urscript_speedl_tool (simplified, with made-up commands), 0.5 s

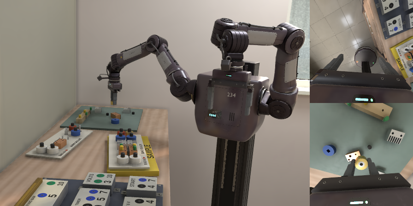R -225 456 1998, 0 100 0, -39 0 92, 36. L 244 242 1050, 0 100 0, -86 0 51, 110. Base. Camera 560, 1 22 98, 100 -5 0

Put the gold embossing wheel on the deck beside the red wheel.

right: speedl(in_tool([0.164, -0.158, -0.003, 0.00, 0.00, 0.31]), a=5)
right: rq_move(254)
left: speedl(in_tool([0.000, 0.000, 0.000, 0.00, 0.00, 0.00]), a=5)
left: rq_move(0)
set_base([0.000, 0.000, 0.000])
